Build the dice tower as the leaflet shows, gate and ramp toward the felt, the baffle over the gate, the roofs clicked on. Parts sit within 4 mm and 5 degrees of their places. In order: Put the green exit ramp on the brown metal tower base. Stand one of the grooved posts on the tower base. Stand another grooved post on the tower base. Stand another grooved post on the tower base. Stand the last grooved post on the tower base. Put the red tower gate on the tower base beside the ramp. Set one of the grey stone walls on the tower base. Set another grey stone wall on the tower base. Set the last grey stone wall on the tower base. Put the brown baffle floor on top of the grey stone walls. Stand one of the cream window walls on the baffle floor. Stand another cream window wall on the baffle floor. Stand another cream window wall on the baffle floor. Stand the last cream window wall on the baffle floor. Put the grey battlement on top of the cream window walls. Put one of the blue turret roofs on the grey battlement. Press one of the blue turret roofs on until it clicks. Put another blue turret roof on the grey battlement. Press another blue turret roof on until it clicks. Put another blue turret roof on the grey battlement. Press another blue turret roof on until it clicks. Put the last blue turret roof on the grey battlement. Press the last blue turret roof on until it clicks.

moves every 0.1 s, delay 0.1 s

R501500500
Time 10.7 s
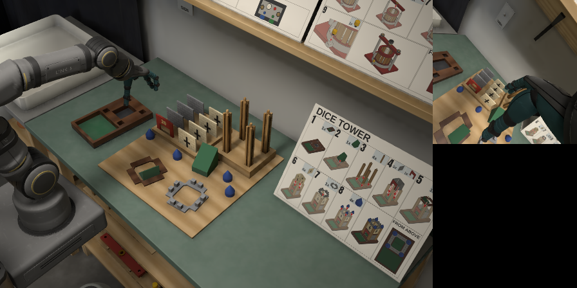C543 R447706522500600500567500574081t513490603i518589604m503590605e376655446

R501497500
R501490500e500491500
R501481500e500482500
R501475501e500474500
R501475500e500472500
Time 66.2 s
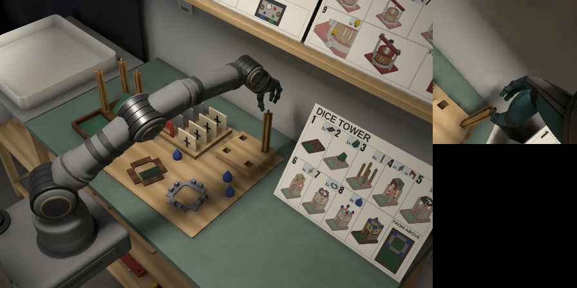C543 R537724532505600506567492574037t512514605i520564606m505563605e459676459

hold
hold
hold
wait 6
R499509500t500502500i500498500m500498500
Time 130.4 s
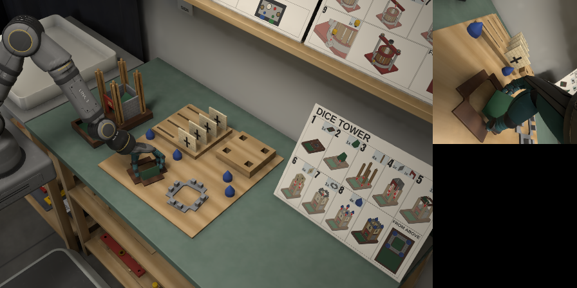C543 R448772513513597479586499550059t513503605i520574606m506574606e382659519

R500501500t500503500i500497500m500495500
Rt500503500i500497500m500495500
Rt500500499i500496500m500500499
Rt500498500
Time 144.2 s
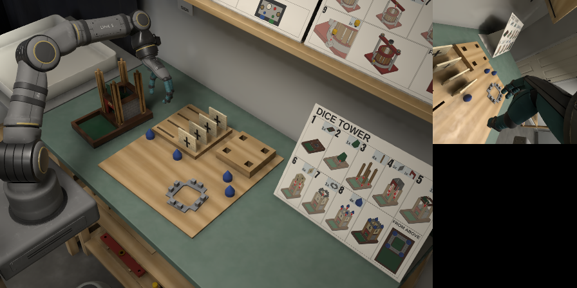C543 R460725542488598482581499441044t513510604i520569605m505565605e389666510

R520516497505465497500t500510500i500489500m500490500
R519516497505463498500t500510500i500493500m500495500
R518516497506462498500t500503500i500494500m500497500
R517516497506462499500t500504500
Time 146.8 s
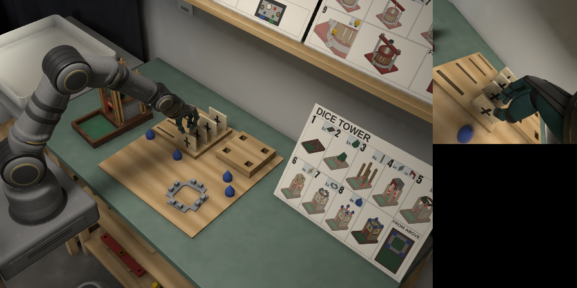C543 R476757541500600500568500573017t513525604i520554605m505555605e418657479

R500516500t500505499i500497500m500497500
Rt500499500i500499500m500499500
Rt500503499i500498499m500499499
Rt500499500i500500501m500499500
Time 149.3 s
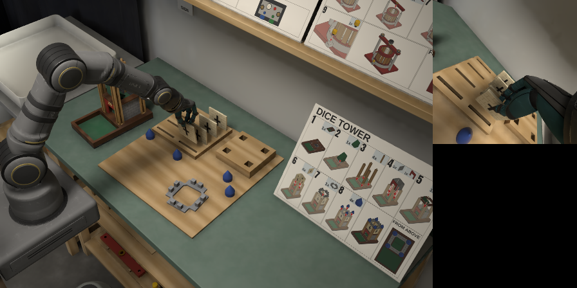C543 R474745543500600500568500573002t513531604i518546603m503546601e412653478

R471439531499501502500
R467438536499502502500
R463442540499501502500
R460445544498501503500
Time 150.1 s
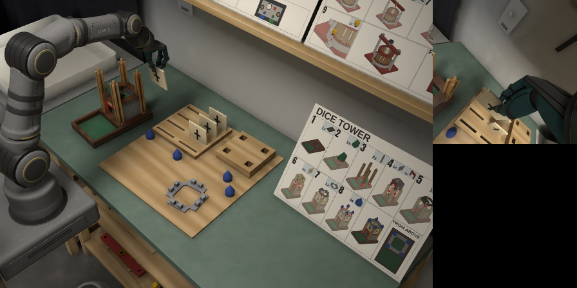C543 R448709572494600497570506571002t513531604i518546603m503546601e398650483

R450481554499501502500
R452491552
R458501545500501502500
R466508537
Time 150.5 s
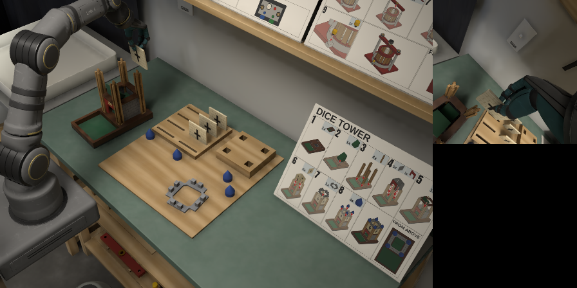C543 R434706586493600496571508570002t513531604i518546603m503546601e396654493

R477512524
R487513514
R495510506
hold
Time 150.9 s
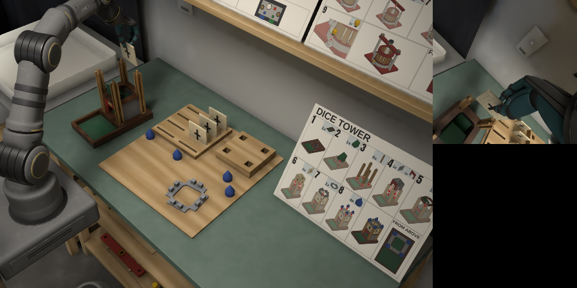C543 R428710593492600496571508570002t513531604i518546603m503546601e396657498

R500502500
hold
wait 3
R501501499498500502500
R502503499496502505500
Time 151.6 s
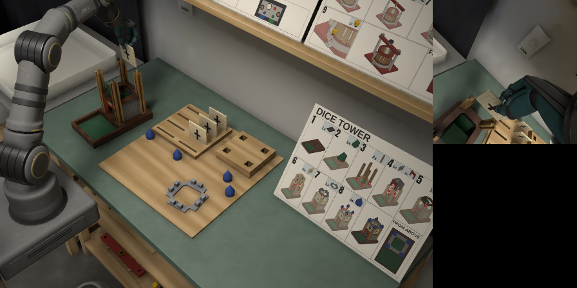C543 R428711593492600496571509570002t513531604i518546603m503546601e396657499

R502505499495502507500
R502507499496502505500
R501507499
R501507499
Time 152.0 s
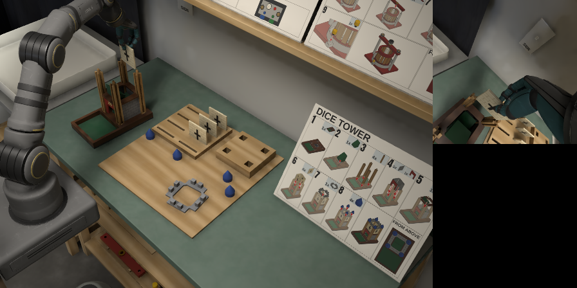C543 R428713593486599492572516568002t513531604i518546603m503546601e397660501

R501507499
R501508499
R501507499
R501505500
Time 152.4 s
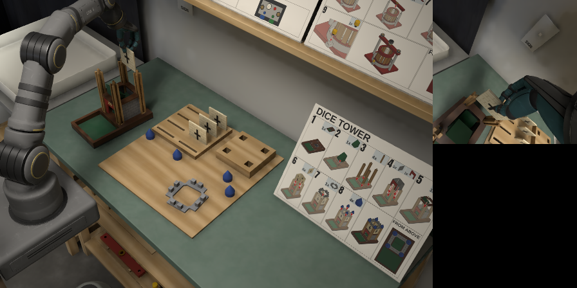C543 R428715593486599491572516568002t513531604i518546603m503546601e397660501

hold
hold
hold
R500507499
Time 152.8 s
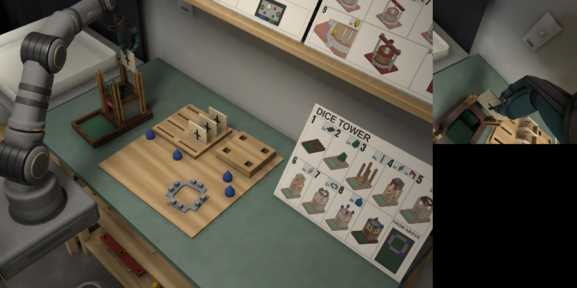C543 R428716593486599492572516568002t513531604i518546603m503546601e397660501

R500516499
R500528499
R501536500
R501538500
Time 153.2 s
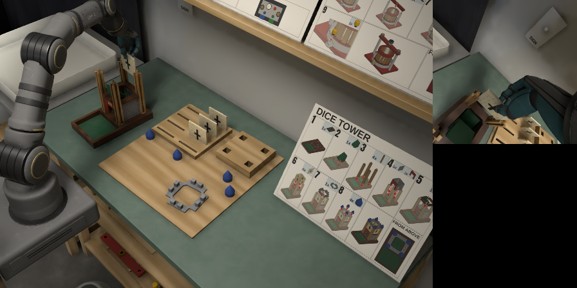C543 R428723593486599491572516568002t513531604i518546603m503546601e397661502

R501536499
R500528499
R500520499
hold
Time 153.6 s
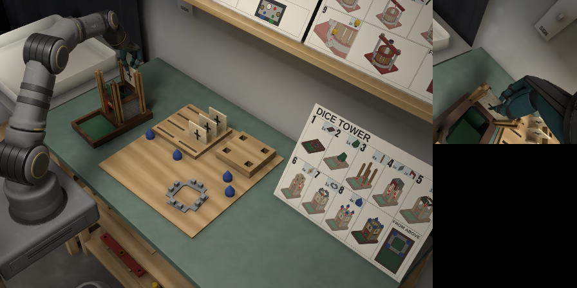C543 R428733593486599491572516568002t513531604i518546603m503546601e398662504

hold
hold
R501500499
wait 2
R501500500t500504499i500498499m500499499
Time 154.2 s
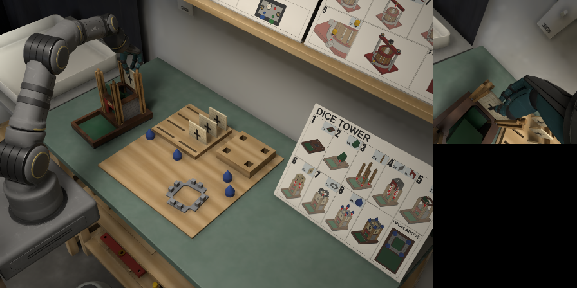C543 R428735593486599492572516568003t513531604i518546603m503546601e398663504

R501501500t499500500i500499500m500499500
R501500500t500499500i500501500m500501500
R501498499t500498500i500502500m500502500
R501494499i500503500m500503500
R501490499t500497499i500503500m500503500
R501484499t500493500i501507501m500507502
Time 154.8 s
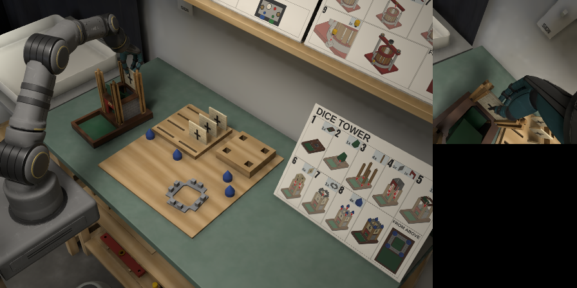C543 R428734593486599492572516568008t512528604i518549603m503548601e398662504

R501479499i501506502m501506503
R506476495i501505502m502506503
R513476489i501503501
R527476480501499499500m501502501
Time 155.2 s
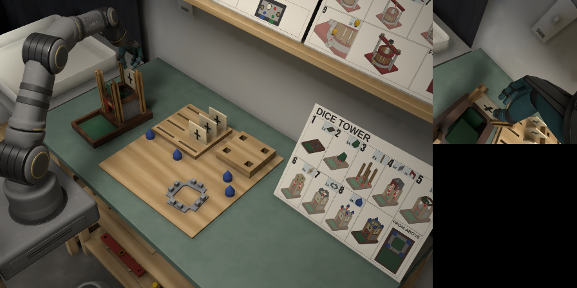C543 R429727592486599492572516568020t512522604i519555605m505555604e398661502

R538477471501499498500m500502501
R550482462502498497500i500501500
R557489456502498496500m500501500
R560500453502498496500
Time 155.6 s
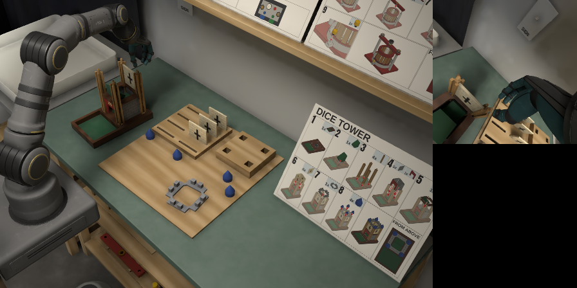C543 R443721582489599493571513569022t512522605i520557605m505557605e401656494

R561509453503498496500
R559519454503498496500
R558527455503498496500
R555535457502498496500
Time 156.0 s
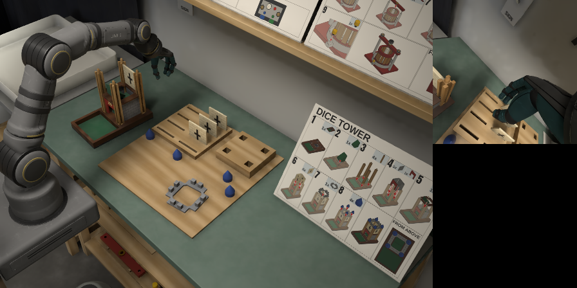C543 R462725567493600496570507571023t512522605i520557605m505557605e406654487

R553541459502498496500
R547545464502499496500
R542545468502499496500
R533541474502499497500
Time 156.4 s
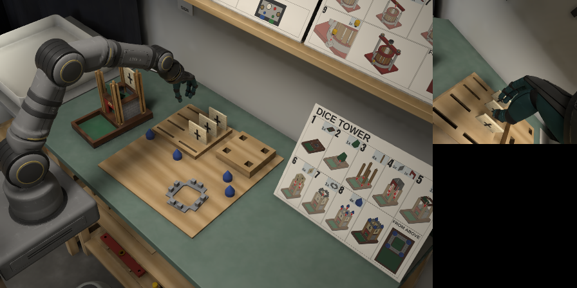C543 R478739555498600498568503573023t512522605i520557605m505557605e414657484

R525535480502499498500
R516528487
R509522493
hold
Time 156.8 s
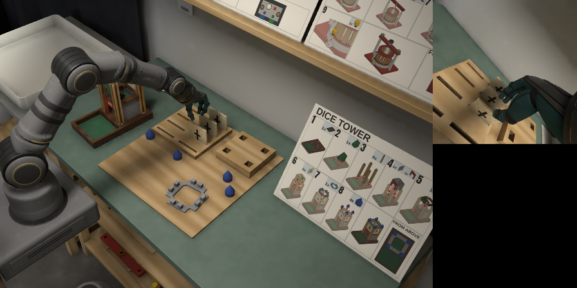C543 R485750550499600500568501574023t512522605i520557605m505557605e421661482

R501507499
hold
hold
hold
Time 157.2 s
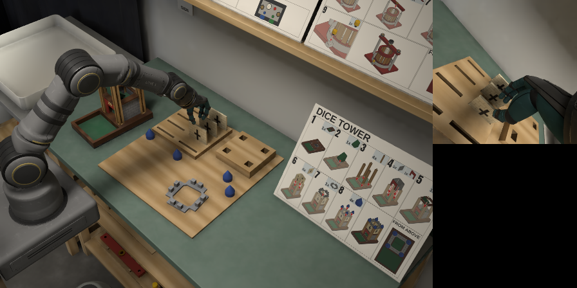C543 R485751549499600500568500573023t512522605i520557605m505557605e422662483

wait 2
R500509500500500499500t500504500i500496500m500496500
R499519500
R499525500t500501500i501500500m501500500
R499523500t501505499i500499500m500498500
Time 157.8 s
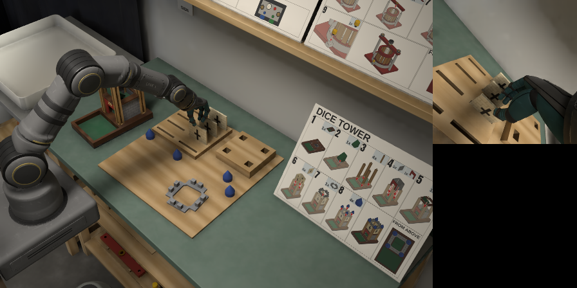C543 R484756550500600500568500573017t513525605i520554605m505554605e423663484

R500515500t500501500i500498500
Rt500503500i500498500m500498500
Rt500506498i500497499m500497499
Rt500499500i500499500m500499500
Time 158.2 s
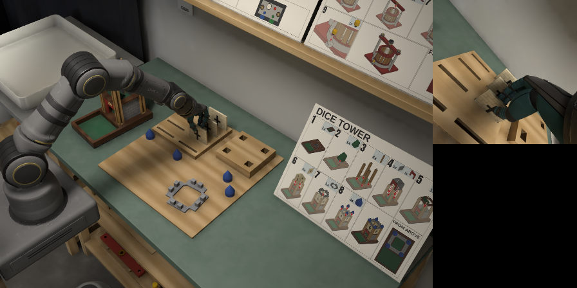C543 R484760550500600500568500573010t513530604i520552605m505552605e424665485

hold
Ri500501501
Rt500504500i498496499m499496498
hold
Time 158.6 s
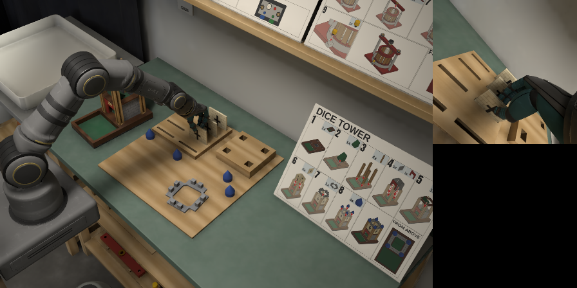C543 R484760550500600500568500573009t513528604i519550605m505550604e424665485

Ri499495498m499496498
Rt501506499i499495498m499496498
Rt501506499m499496498
Rt501508498i499496498m500496498
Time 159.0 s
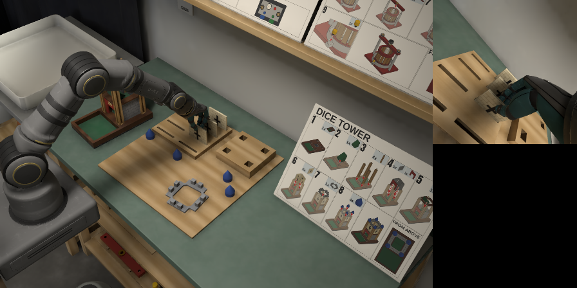C543 R484760550500600500568500573002t513532604i518547603m504547602e424665485

Rt501508497i500495498
Rm500496497
Rm500496498
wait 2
R501495499
R500489499
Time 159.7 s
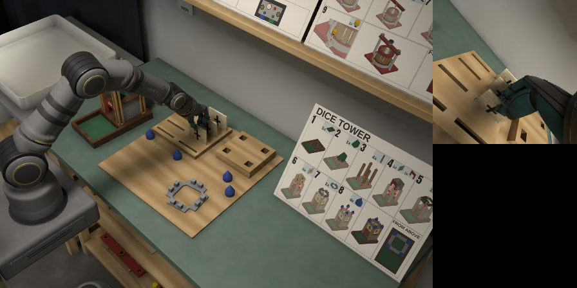C543 R484760550500600500568500573002t513532604i518546603m503546602e424665485

R500480500
R499472501500499500500
R495466503500495500500
R490460507500491500500
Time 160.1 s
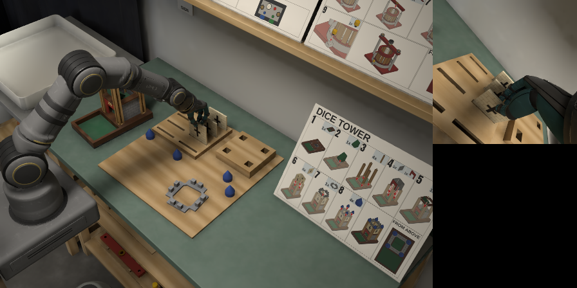C543 R484753550500600500568500574002t513532604i518546603m503546602e422662483

R479452513499484501500
R469446519499477501500
R460442524499471502500
R454442528499467502500
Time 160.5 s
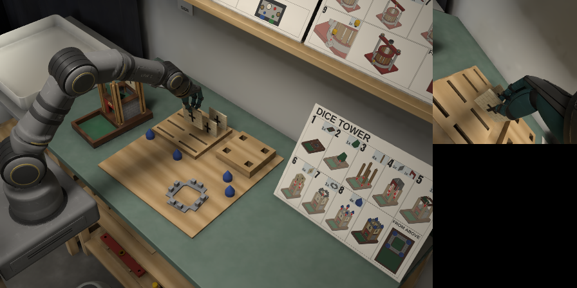C543 R477738554500600499553501585002t513532604i518546603m503546602e418657477

R450445530498464502500
R448448532498462502500
R446453533497461502500
R444458535497461502500
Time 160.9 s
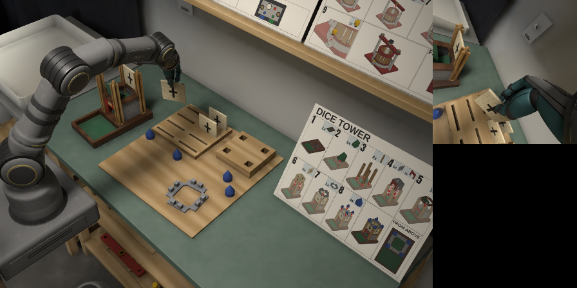C543 R462721563499600497517503598002t513532604i518546603m504546602e417656476

R441464536497461502500
R438469537498461501500
R436474539498462501500
R434480540498463500500
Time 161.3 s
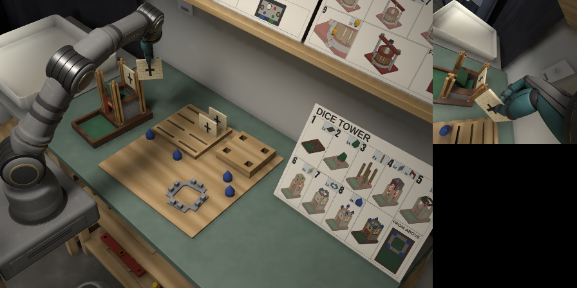C543 R443709575501600493474507596002t513532604i518546603m504546602e419660485

R434489540498466500500
R437497537498470500500
R445504532498476500500
R456509526499482500500
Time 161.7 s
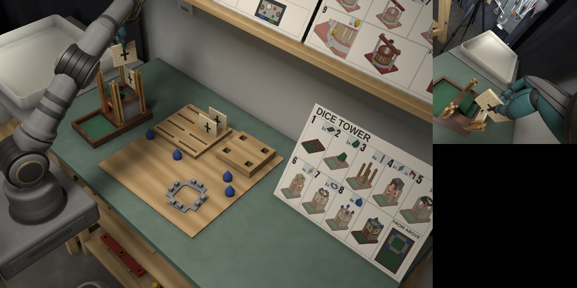C543 R420706589504600491438509578002t513532604i518546603m504546602e416669500

R470512518499488500500
R483513510
R493509504500497500500
R498505501
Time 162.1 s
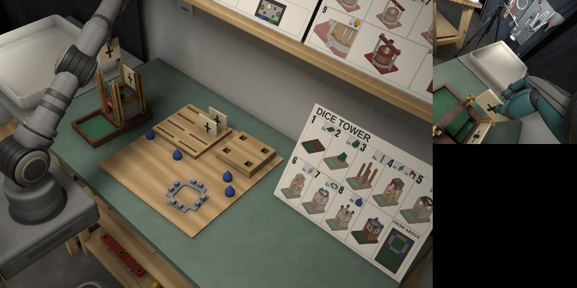C543 R412709594505599490430510571002t513532604i518546603m504546602e413674507

hold
hold
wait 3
R501500499501500500500
R500503498502501500500
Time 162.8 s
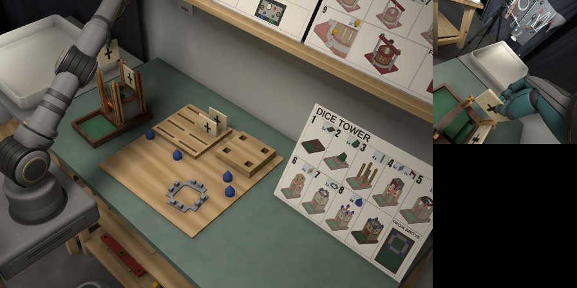C543 R412710594505599491430510570002t513532604i518546603m504546602e413674507

R500505497503501500500
R500507497503501500500
R500506498502501500500
R500507499
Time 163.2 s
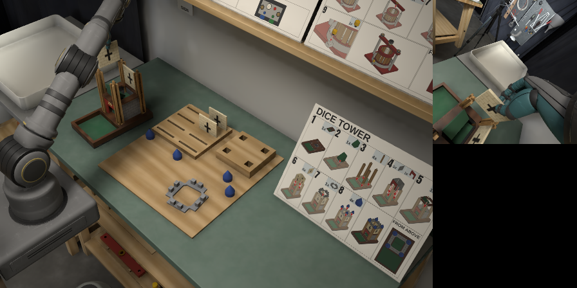C543 R412712594505600494430508571002t513532604i518546603m504546602e414671503

R501507500
R501507500
R501507499
R500506499
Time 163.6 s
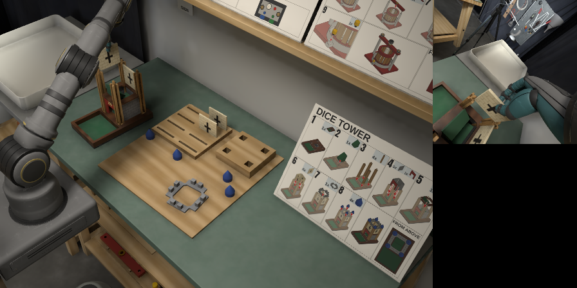C543 R412715594505600494431508572002t513532604i518546603m504546602e415671503

R500504499
hold
hold
hold
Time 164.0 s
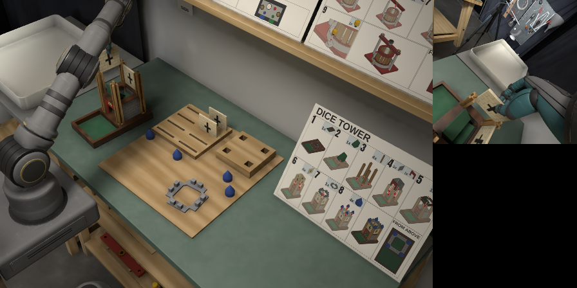C543 R411716594505600494431508572002t513532604i518546603m504546602e415671503

R501507499
R501516499
R501529500
R501536500
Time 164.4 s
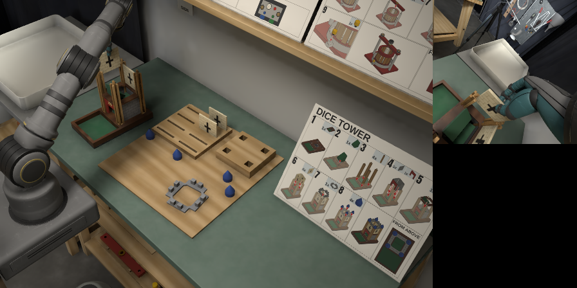C543 R411722594505600494431508572002t513532604i518546603m504546602e416672503

R501538500
R501535499
R501528499
R500520499
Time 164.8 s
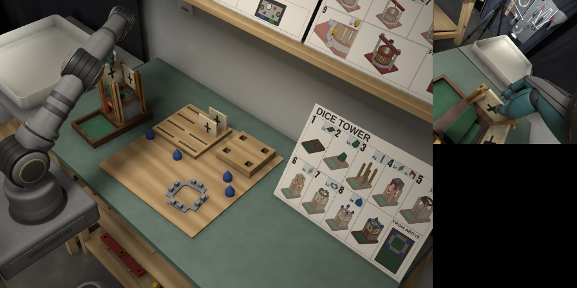C543 R412733594505600494431508572002t513532604i518546603m504546602e418674503

R501511499
hold
hold
hold
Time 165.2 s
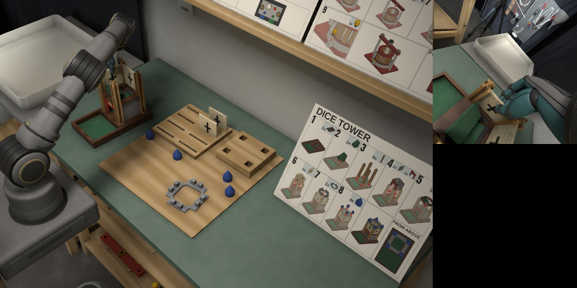C543 R412735594505600494431508572002t513532604i518546603m504546602e419675503

hold
R500501500t500504499i500498499m500498499
R500502500t500499500i500499500m500499500
R500501500i500501500m500501500
R501499499t500499500i500502500m500502500
R501495499t500499500i500503500m500503500
R501490499t500497499i500503500m500503500
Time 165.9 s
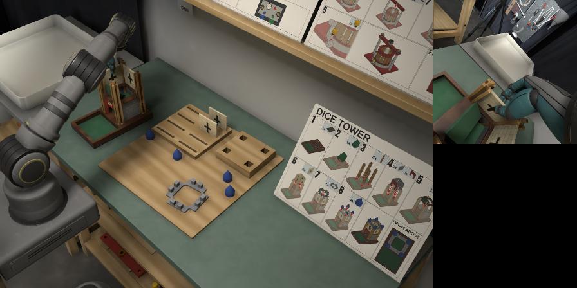C543 R411735594505600494431508572006t513530604i518548603m503548602e419675503

R501484500t500493500i500506501m500507502
R502479499i501506501m501506502
R508476496500503500500t500495501i501505502m501506503
R517475492500507500500i501503501
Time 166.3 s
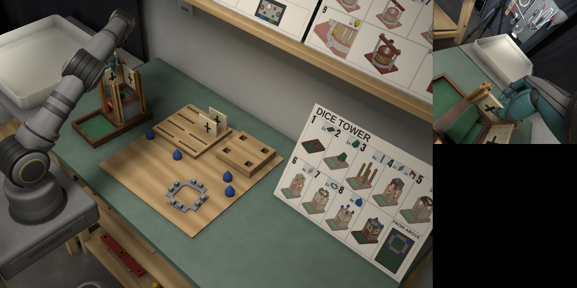C543 R412730594505600494431508572017t513524604i519554604m504554604e418673503

R533475485500514500500t500498500i501502501m501502501
R549476479501520500500m501501500
R562480473501527501500m501501500
R570485470502532501500
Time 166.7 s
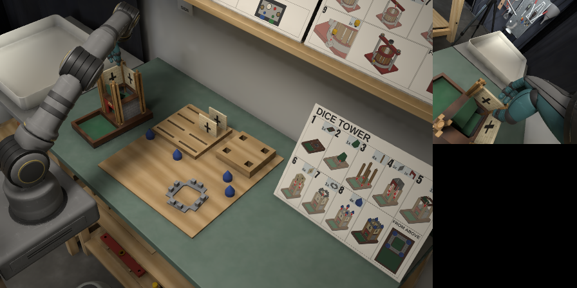C543 R425722588504600494446507584022t513522604i520557605m505556605e419667495

R573493468502536501500
R573500468502538500500
R571507468502539500500
R570514469501539500500
